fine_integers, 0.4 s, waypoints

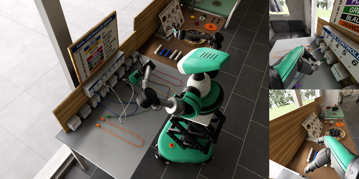R 495 -400 264, 70 1 -71, 0 -100 0, 96, tips 15 -12 123, 21 106 124, 4 106 125, -13 107 122, -28 104 102. L 546 193 220, 64 2 -77, 0 -100 -2, 3, tips 15 -33 124, 16 -57 126, 6 -45 63, -10 -43 56, -22 -42 51. Base. Camera -14 975 1353, 32 -52 -79, -85 -53 0
49465,-39951,26386,-29005,-42,-11950,9600,1502,-1213,12304,2109,10573,12421,398,10639,12530,-1253,10679,12159,-2816,10443,10219,54591,19288,21990,-29376,106,-10586,259,1473,-3347,12417,1648,-5680,12616,624,-4531,6315,-1009,-4307,5621,-2173,-4216,5065,0,0,0

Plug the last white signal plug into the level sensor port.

49459,-39937,26347,-29002,-53,-11943,9600,1492,-1201,12307,2112,10562,12425,393,10631,12533,-1256,10666,12164,-2816,10434,10224,61144,16933,7473,-29429,364,-10604,19,1657,-4999,11921,1893,-3986,11977,623,-4534,6309,-1022,-4331,5618,-2132,-4217,5052,-6,1,0
